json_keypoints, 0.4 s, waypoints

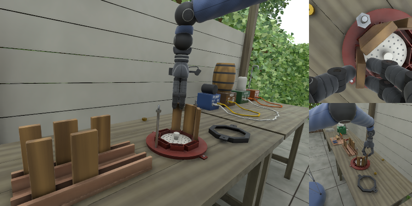R 506 -745 154, -1 4 -100, -19 98 4, 14, tips 0 -19 176, 15 18 178, -15 17 178. Base. Camera 409 -43 297, 27 -94 -20, -96 -29 6
{"arm": {"points": [507.1, -749.4, 273.7, 508.9, -761.7, 153.2, 502.6, -728.6, 154.4], "thumb": [0.0, -18.7, 176.0], "index": [15.2, 17.6, 178.1], "middle": [-15.2, 17.5, 177.9]}, "base": [0.0, 0.0, 0.000]}

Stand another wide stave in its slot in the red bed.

{"arm": {"points": [509.3, -747.6, 293.3, 511.6, -762.2, 172.6, 504.3, -724.3, 174.1], "thumb": [0.0, -20.7, 176.0], "index": [15.2, 19.9, 178.1], "middle": [-15.2, 19.8, 177.9]}, "base": [-0.1, -0.1, -0.001]}
